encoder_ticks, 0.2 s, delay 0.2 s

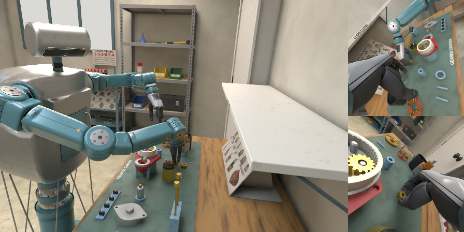R joints 75 -1 -57 50 75 -69 -47, 583 65 838, 0 0 -100, 9 100 0, 17, tips 15 32 124, 24 65 126, 6 62 125. L joints 92 68 -73 127 83 -63 15, 454 207 972, 0 1 -100, -71 71 1, 39, tips 15 -9 124, 15 -84 126, 6 -44 74. Torso joints 239. Base. Camera 689 -817 1327, -13 95 -30, 99 15 4
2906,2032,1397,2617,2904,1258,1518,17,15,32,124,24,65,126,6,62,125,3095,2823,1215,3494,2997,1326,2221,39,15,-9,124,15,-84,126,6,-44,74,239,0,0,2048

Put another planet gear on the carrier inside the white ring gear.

2949,2103,1389,2820,2891,1204,1732,2,16,40,122,23,59,124,6,58,124,3095,2823,1215,3495,2997,1326,2222,39,15,-9,124,15,-84,126,6,-44,74,239,0,0,2048
